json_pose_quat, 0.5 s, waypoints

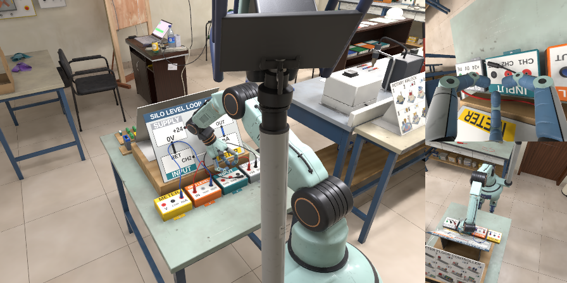R 498 -61 97, -37 -42 -83, 56 61 -56, 23, tips 0 -19 133, 17 10 133, -17 9 133. Base. Camera -372 534 907, 73 -42 -54, -52 -86 -2
{"arm": {"position": [0.498, -0.061, 0.097], "rotation": [0.102, -0.345, -0.892, 0.273], "gripper": 0.023, "thumb": [0.000, -0.019, 0.133], "index": [0.017, 0.010, 0.133], "middle": [-0.017, 0.009, 0.133]}, "base": [0.000, 0.000, 0.000]}

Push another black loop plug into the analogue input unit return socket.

{"arm": {"position": [0.500, -0.060, 0.098], "rotation": [0.106, -0.322, -0.894, 0.293], "thumb": [0.000, -0.020, 0.132], "middle": [-0.018, 0.010, 0.132]}}
